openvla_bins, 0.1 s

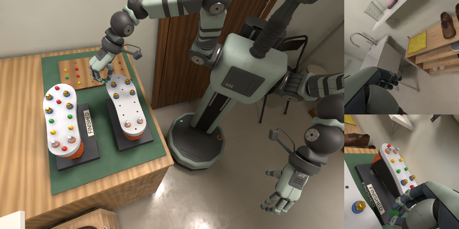R -243 -127 627, -15 51 85, -76 48 -43, 8, tips 12 27 104, 20 48 105, 5 47 105, -8 35 49. L 272 215 496, -15 51 84, 38 -76 53, 81, tips 13 10 103, 18 -89 104, 3 -89 105, -11 -90 102. Base. Camera 737, 15 -52 -84

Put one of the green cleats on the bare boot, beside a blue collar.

139 141 123 129 125 124 0 128 128 128 128 128 128 128 128 128 128 128 128 128 128 128 128 128 128 255 128 128 128 128 128 128 128 128 128 128 128 128 128 128 128
